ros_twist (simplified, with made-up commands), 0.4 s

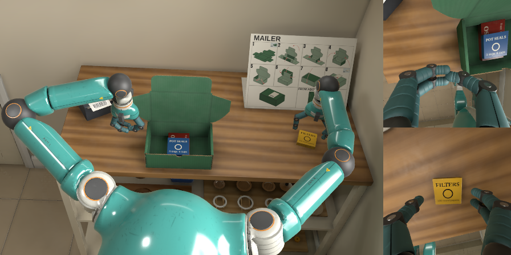R 670 -371 60, 4 1 -100, -8 -100 -1, 92, tips 0 -55 145, 12 54 146, -12 54 146. L 416 253 149, 14 -1 -99, 1 -100 1, 0, tips 0 6 129, 12 -3 130, -12 -3 130. Base. Camera -489 -131 1234, 66 12 -74, 23 -97 4

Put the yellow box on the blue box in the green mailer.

right_twist: {linear: {x: -0.003, y: -0.002, z: -0.098}, angular: {x: 0.00, y: 0.00, z: -0.02}}
right_gripper: {position: 0.092}
right_thumb: {thumb_x: 0.000, thumb_y: 0.000, thumb_z: 0.000}
right_index: {index_x: 0.000, index_y: 0.000, index_z: 0.000}
right_middle: {middle_x: 0.000, middle_y: 0.000, middle_z: 0.000}
left_twist: {linear: {x: 0.000, y: 0.000, z: 0.000}, angular: {x: 0.00, y: 0.00, z: 0.00}}
left_gripper: {position: 0.000}
left_thumb: {thumb_x: 0.000, thumb_y: 0.000, thumb_z: 0.000}
left_index: {index_x: 0.000, index_y: 0.000, index_z: 0.000}
left_middle: {middle_x: 0.000, middle_y: 0.000, middle_z: 0.000}
cmd_vel: {linear: {x: 0.000, y: 0.000}, angular: {z: 0.000}}
